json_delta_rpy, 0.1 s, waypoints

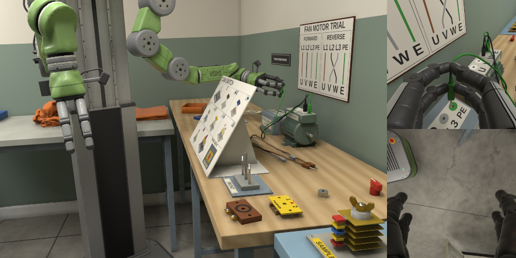R 554 -259 195, 8 6 -100, 98 -20 7, 126, tips 18 -74 147, 18 74 147, -18 74 147, -18 -74 147. L 311 639 198, 93 28 -24, 23 -95 -21, 0, tips 19 1 146, 18 -7 147, -18 -11 145, -18 10 145. Base. Camera 1278 -419 381, -82 52 -24, 54 84 -4

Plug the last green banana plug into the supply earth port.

{"right": {"position": {"x": -0.4, "y": -0.3, "z": 0.1}, "rotation": {"roll": 0.0, "pitch": -0.1, "yaw": 0.0}, "ring": {"ring_x": 0.0, "ring_y": 0.1, "ring_z": 0.0}}, "left": {"position": {"x": 5.6, "y": 11.6, "z": -18.4}, "rotation": {"roll": -4.4, "pitch": -10.1, "yaw": 9.2}, "thumb": {"thumb_x": -0.1, "thumb_y": -36.6, "thumb_z": -29.7}, "index": {"index_x": 0.0, "index_y": 52.1, "index_z": -49.3}, "middle": {"middle_x": 0.0, "middle_y": 48.0, "middle_z": -41.0}, "ring": {"ring_x": 0.0, "ring_y": -47.7, "ring_z": -40.9}}, "base": {"forward": -0.3, "left": 0.0, "turn_left": 0.0}}
